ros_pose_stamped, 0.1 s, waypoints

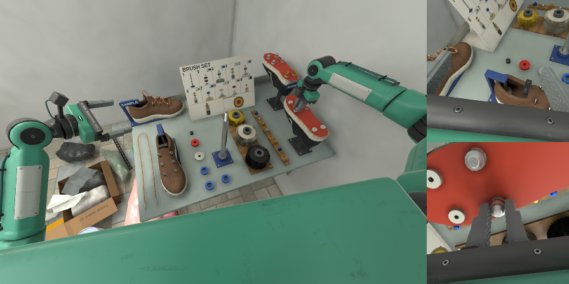R 620 -513 194, 1 0 -100, -100 6 -1, 18. L 550 231 353, 55 -71 -44, -83 -47 -29, 110. Base. Camera 125 -13 764, 54 -10 -83, -18 -98 0
right_pose: {position: {x: 0.6199, y: -0.5133, z: 0.1938}, orientation: {x: -0.685, y: 0.728, z: -0.003, w: 0.002}}
right_gripper: {position: 0.0177}
left_pose: {position: {x: 0.5499, y: 0.2307, z: 0.3529}, orientation: {x: 0.691, y: -0.491, z: 0.507, w: 0.153}}
left_gripper: {position: 0.1100}
base: {forward: 0.0000, left: 0.0000, turn_left: 0.000}

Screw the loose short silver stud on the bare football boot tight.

right_pose: {position: {x: 0.6190, y: -0.5129, z: 0.1941}, orientation: {x: -0.360, y: 0.933, z: -0.002, w: 0.006}}
right_gripper: {position: 0.0004}
left_pose: {position: {x: 0.5501, y: 0.2310, z: 0.3528}, orientation: {x: 0.691, y: -0.491, z: 0.508, w: 0.153}}
base: {forward: 0.0001, left: 0.0006, turn_left: 0.000}
